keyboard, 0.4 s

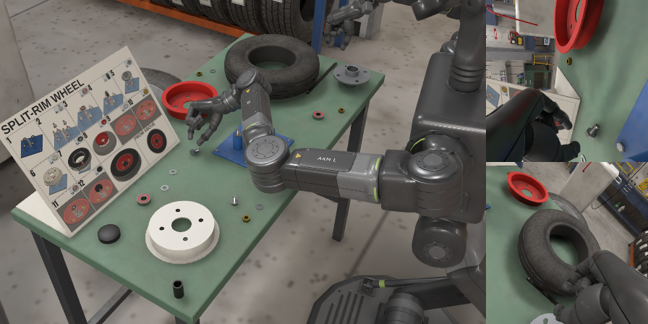R 282 773 1411, 0 100 0, -92 0 39, 11, tips 15 28 125, 15 65 125, 6 43 73, -10 40 66, -21 39 60. L -130 887 1105, -45 74 -49, 74 0 -67, 9, tips 15 -29 124, 16 -64 126, 7 -44 74, -10 -40 66, -21 -39 59. Base. Camera 940, 0 66 75, 100 0 0

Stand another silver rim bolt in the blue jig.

R> x1 L> d1 f9
